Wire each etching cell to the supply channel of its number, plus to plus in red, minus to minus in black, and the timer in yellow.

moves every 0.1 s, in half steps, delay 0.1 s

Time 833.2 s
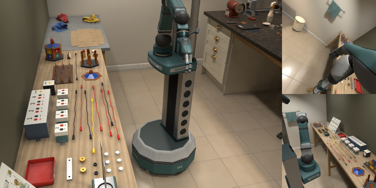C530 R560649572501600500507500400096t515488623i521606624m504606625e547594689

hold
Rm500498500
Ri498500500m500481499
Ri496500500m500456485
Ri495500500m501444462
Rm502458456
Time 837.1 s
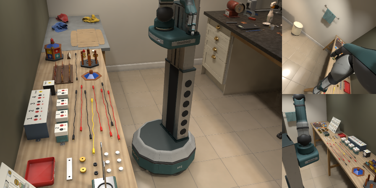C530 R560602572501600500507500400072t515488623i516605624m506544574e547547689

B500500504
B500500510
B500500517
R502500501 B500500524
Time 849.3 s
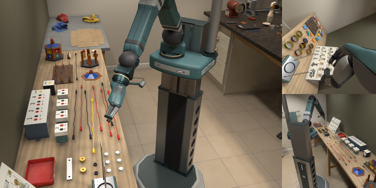C530 R473654462461591486495483402010t518530606i518565608m506543574e522557561

R499500502
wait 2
R463510522500504503500
R425522546501510506500
R408526558500512507500
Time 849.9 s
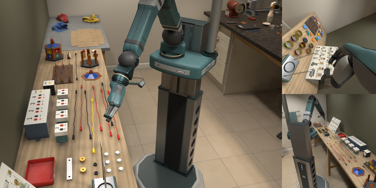C530 R468656465459590488493483402010t518530606i518565608m506543574e519557562

R410526562501512508500
R415526566501514508500
R417524570501514508500
R416526574501514508500
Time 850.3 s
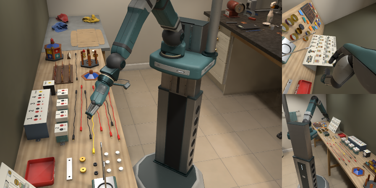C530 R449661478453588492484483403010t518530606i518565608m506543574e512559564

R419526577501514508500
R424524580501514508500
R427522583503514510500
R429522587503514510500
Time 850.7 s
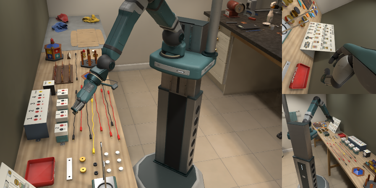C530 R433666494448585498476482405010t518530606i518565608m506543574e505561568

R432524589503514510500
R437524593503514510500
R440522595504514508500
R445520596504514508500
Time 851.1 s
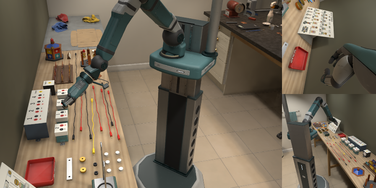C530 R419671512442582505467482407010t518530606i518565608m506543574e498562573

R448520599504514508500
R453522602506514509500
R455520602506514509500
R460518603505514506500
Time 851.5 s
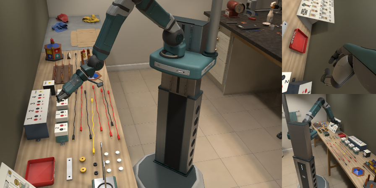C530 R409675533438578513459483410010t518530606i518565608m506543574e492564579

R465520606505516506500
R471520608507516508500
R475518609507516508500
R479516610507516508500
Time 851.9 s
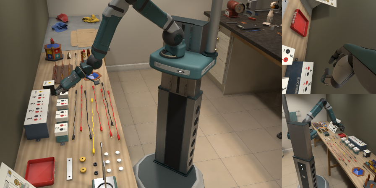C530 R402679555437574523450484415010t518530606i518565608m506543574e487566587

R482516610507516508500
R488518612507516508500
R491516611508516506500
R497516613510516507500
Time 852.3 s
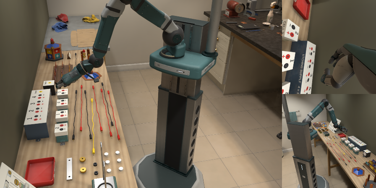C530 R399683578436569533442485420010t518530606i518565608m506543574e482568595

R503514612510516507500
R508514612508516506500
R509512604508516506500
R506508568505510504500
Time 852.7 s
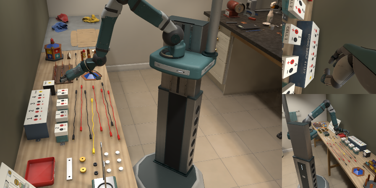C530 R399686601437564545433486427010t518530606i518565608m506543574e479570605

R504504528
hold
hold
hold
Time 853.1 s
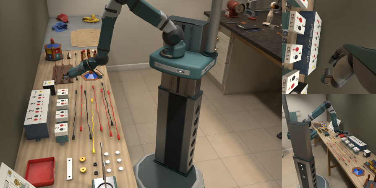C530 R400686607438563548431487428010t518530606i518565608m506543574e479570606

hold
R501496508491506488500
R505494516483514480500
R507490520478518476500
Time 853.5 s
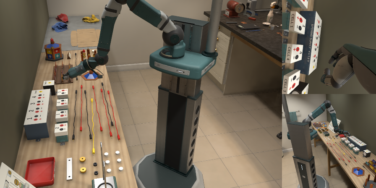C530 R400686608443568547428488431010t518530606i518565608m506543574e481568607

R507492520478518476500
R505492519480520477500
R504492521480520477500
R506494522481522475500
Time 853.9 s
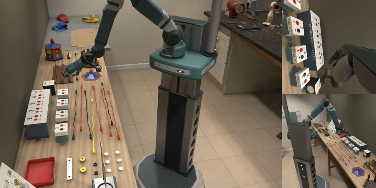C530 R403685612462583542418491444010t518530606i518565608m506543574e485563610

R504492521481522475500
R505492519481522478500
R507492520481524478500
R507494520483524477500
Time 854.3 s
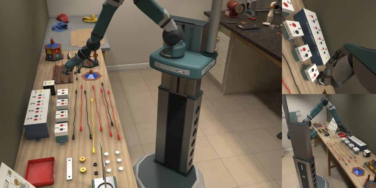C530 R405684616483593534409499459010t518530606i518565608m506543574e488561612

R504494521484524478500
R506494522484526478500
R507494520484526478500
R507494520486526479500
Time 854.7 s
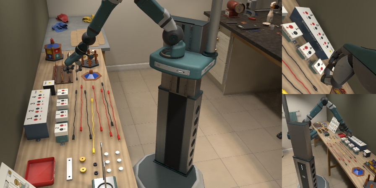C530 R407683620505597523404511476010t518530606i518565608m506543574e488561614

R507494520486526479500
R505494519486528479500
R505494519489528479500
R506494522489528479500
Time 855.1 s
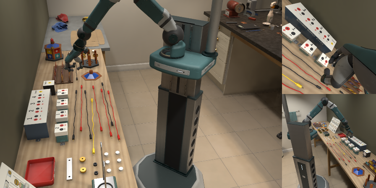C530 R409682623523597511403524493010t518530606i518565608m506543574e487562617

R506494522489528479500
R507494520490528480500
R507494518492526481500
R504496511495516486500
